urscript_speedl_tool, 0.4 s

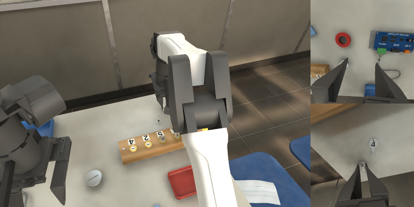R 25 475 495, -5 97 23, -98 0 -20, 17. L -226 385 138, 1 100 1, -98 1 -18, 75. Camera 492, -1 68 73, 100 2 0

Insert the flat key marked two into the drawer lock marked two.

speedl(in_tool([0.104, 0.096, -0.041, -0.03, 0.37, -0.18]), a=5) # right
rq_move(204) # right
speedl(in_tool([0.000, 0.000, 0.000, 0.00, 0.00, 0.00]), a=5) # left
rq_move(0) # left
